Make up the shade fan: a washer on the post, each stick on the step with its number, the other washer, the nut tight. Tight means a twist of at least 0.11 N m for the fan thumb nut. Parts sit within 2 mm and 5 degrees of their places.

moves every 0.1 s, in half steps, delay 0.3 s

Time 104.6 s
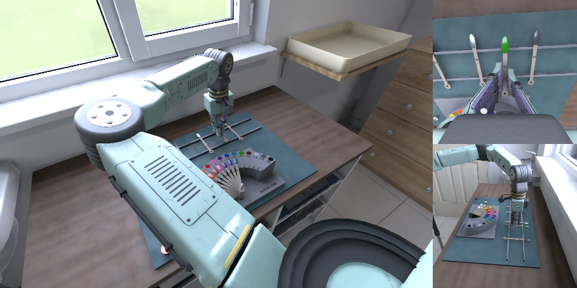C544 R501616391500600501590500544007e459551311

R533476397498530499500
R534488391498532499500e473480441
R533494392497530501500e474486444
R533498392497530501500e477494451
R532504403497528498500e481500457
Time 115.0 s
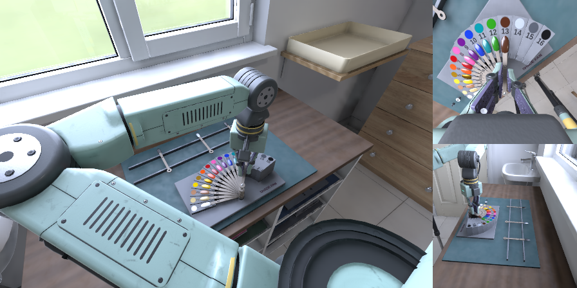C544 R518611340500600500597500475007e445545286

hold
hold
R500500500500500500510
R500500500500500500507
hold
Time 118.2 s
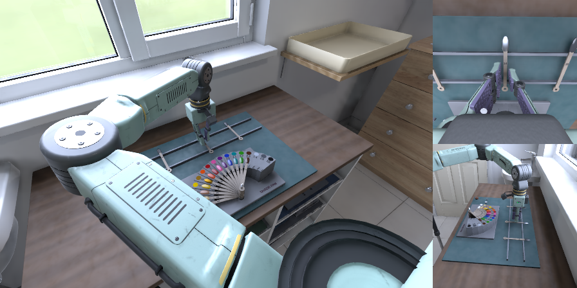C544 R486622385500600500586500551015e451553302

R500508500
R500504500
hold
R500500500500500500486
hold
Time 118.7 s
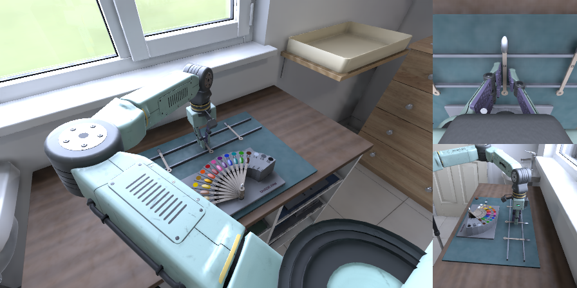C544 R486626385500600500587500550015e451555302

hold
hold
hold
hold
R500494500
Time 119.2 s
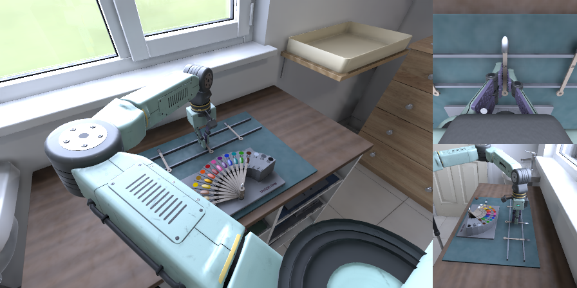C544 R486626385500600500587500550008e451555302

R500482500500504500500
R505462496500512500500
R511440485500522500500
R522430469500532500500
R535434453500538500500
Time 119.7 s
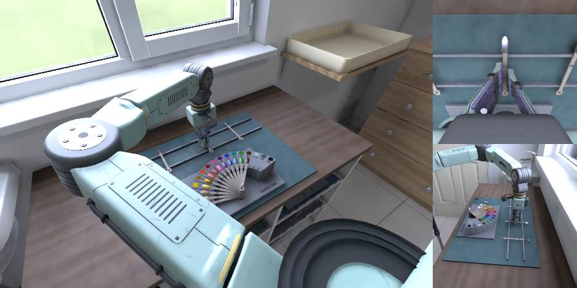C544 R486625385500600500587500549007e451554302

R545448440500540500500
R551462434498538499500
R555474427498538499500
R558482425498540499500e492482473
R557490424498540499500
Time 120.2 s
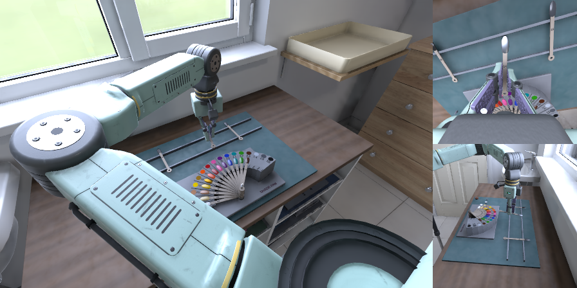C544 R493609376500600501597500524007e450546296

R557494424498540499500
R557498424498538499500
R559500423497538501500
R554504429497536501500
R545506440498532499500
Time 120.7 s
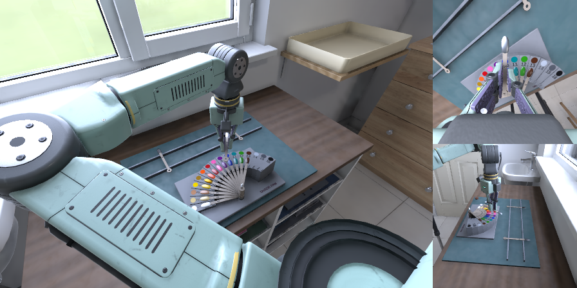C544 R507605357500600501599500488007e447543289

R533510457499524497500
R518514476498512499500
R508516491498506499500
R503512499
hold
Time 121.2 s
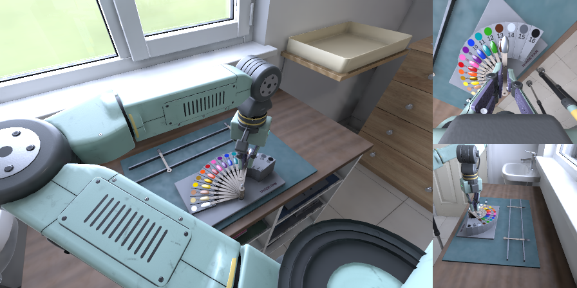C544 R519605341500600501592501461007e446543287

hold
hold
hold
hold
hold
R500508500
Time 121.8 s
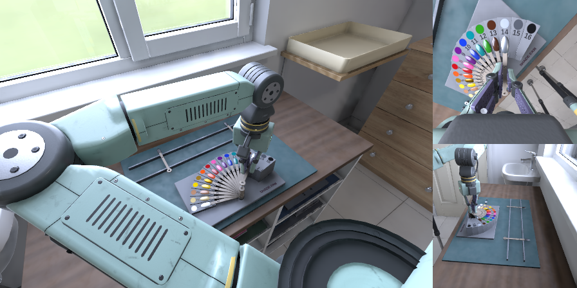C544 R520608339500600500591500458007e446545288

R500514500
R500520500
R500520500
R500520500
R500516500
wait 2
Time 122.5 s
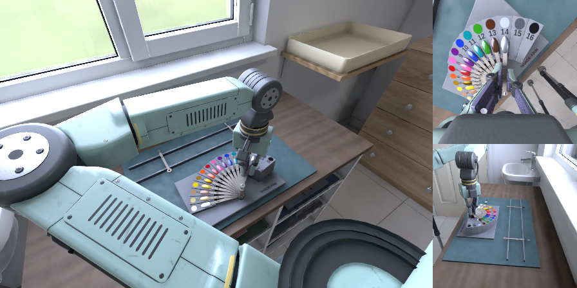C544 R520612339500600500591500458007e446546288

R500500500
hold
R500500500500500500510
R500500500500500500507
hold
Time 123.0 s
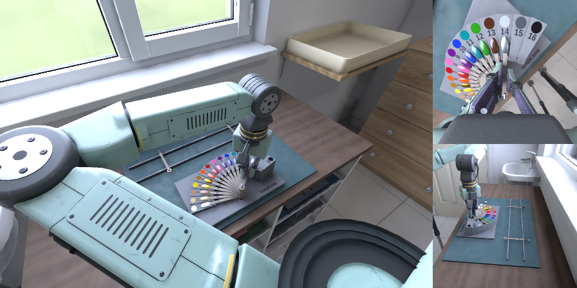C544 R520614339500600500591500458007e446547289

hold
R500498500
R500488500500498500500
R499476506500494500500
R496470528500484500500
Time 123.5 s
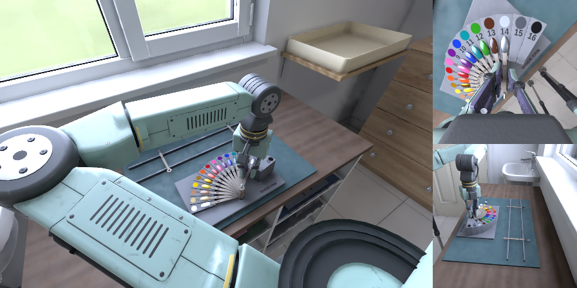C544 R520614339500600500591500458014e446547289

R494468556500474500500
R492478580500466500500
R491488594500462500500
R489496602500460500500
R490500600500460500500
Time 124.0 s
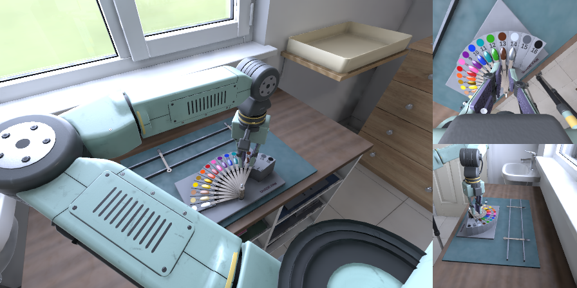C544 R519607347500600500596500470015e447544291

R490504600502460501500
R489508602502460501500
R487514601502460501500
R488520599502460501500
R490530595502460501500
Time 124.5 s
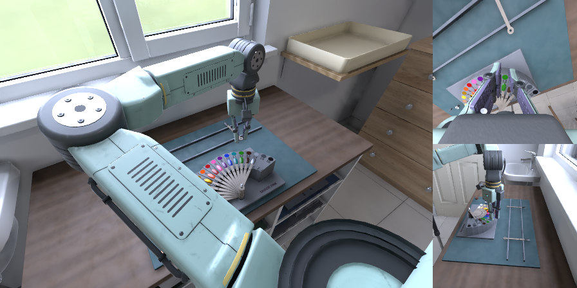C544 R517607373500600499600500506015e456543304

R491540589502462501500
R493554570503464502500
R494558543503470502500
R498548520502482501500
R498530508502492501500
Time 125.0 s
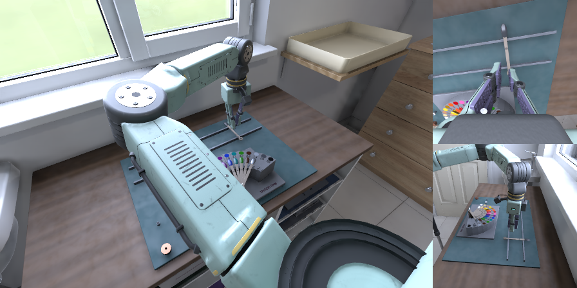C544 R515613395501600498593500537015e467548319

hold
R498504499
hold
hold
hold
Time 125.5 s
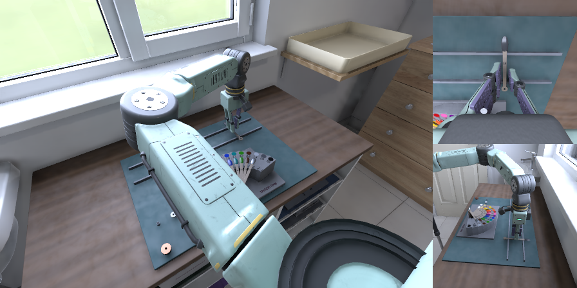C544 R514622401500600500586500550015e470553323

R500510500
R500518500
R500520500
R500514500
R500508500
hold
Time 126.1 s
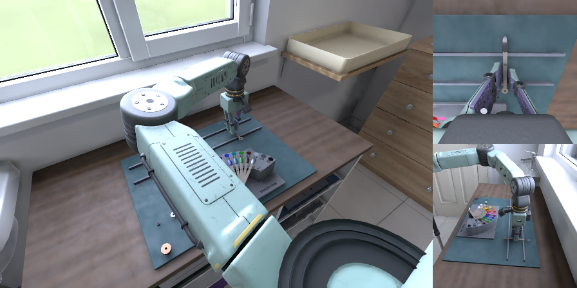C544 R514625401500600500586500550015e470554323

hold
R500500500501500498486
hold
hold
hold
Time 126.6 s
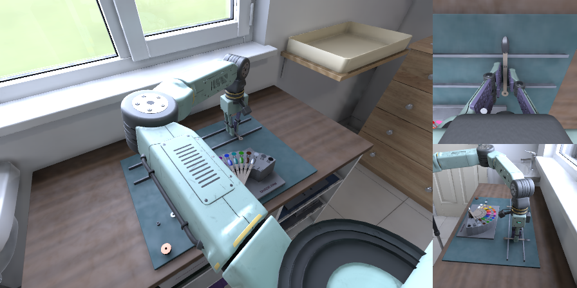C544 R514626401500600500586500550014e470555323

hold
hold
R500498500
R501488498500502500500
R501472498500506500500
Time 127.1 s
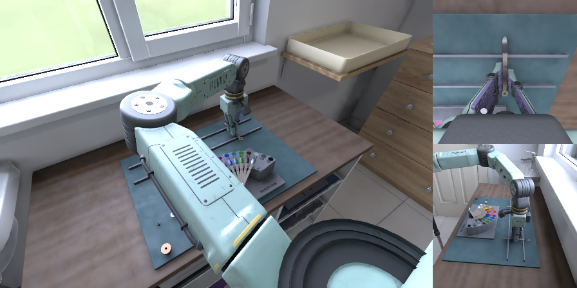C544 R514626401500600500586500550008e469555323

R501452489500516500500
R502438476499528502500
R507436456499536502500
R509444439500540500500e471460461
R510456425498540499500
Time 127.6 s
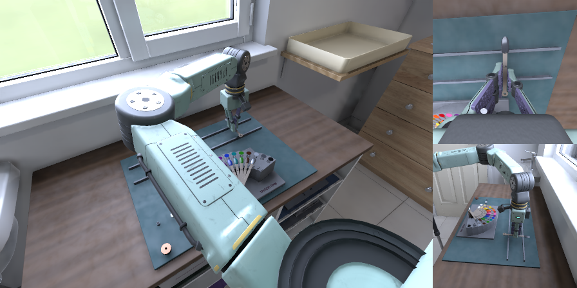C544 R514619400500600500590500543007e469553322

R511468419498540499500
R511478415498540499500
R512484413498540499500
R513488411497540501500
R512494413497540501500
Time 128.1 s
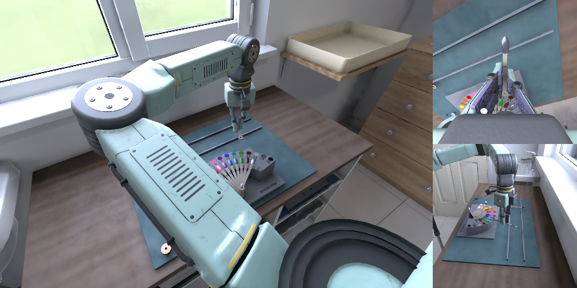C544 R516607382500600501600500509007e461544312

R512496410498540499500
R511498412498540499500
R513502411498540499500
R514504414497540501500
R513506420497536501500
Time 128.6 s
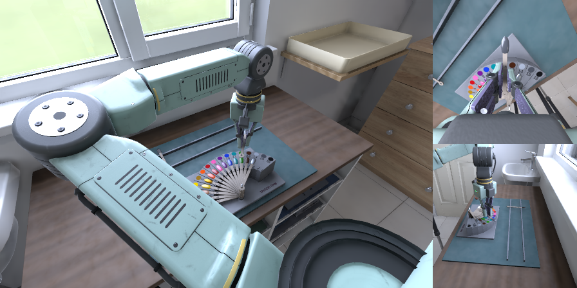C544 R519605359500600501597500474007e453542300

R508508433498530499500
R506512457498520499500
R503514479498510499500
R501512494
R501510498
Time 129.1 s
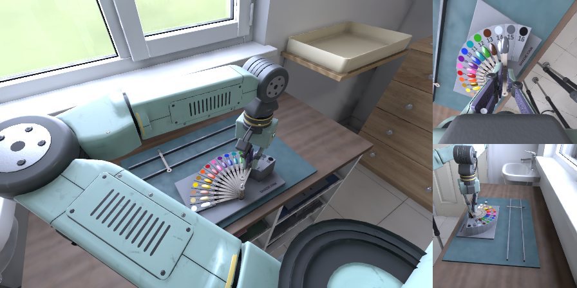C544 R522606340500600501584501445007e447544290

hold
hold
hold
hold
hold
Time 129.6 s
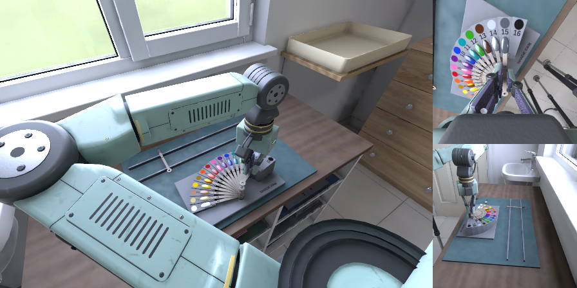C544 R522608338500600500582500443007e446546289

R499500502
R499502502
R499508502
R500510500
R500508500
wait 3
